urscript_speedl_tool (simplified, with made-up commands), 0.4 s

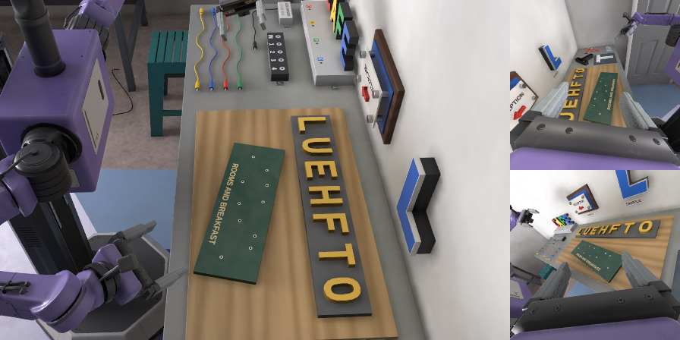R -162 797 534, 62 36 70, 61 34 -72, 94. L -25 719 1156, 12 31 -94, -95 31 -2, 94. Camera 1063, 1 73 68, 100 -1 0

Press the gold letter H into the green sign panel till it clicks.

right: speedl(in_tool([-0.011, 0.000, -0.024, -0.04, 0.02, 0.02]), a=5)
right: rq_move(0)
left: speedl(in_tool([0.005, -0.008, 0.024, -0.05, 0.02, 0.01]), a=5)
left: rq_move(0)
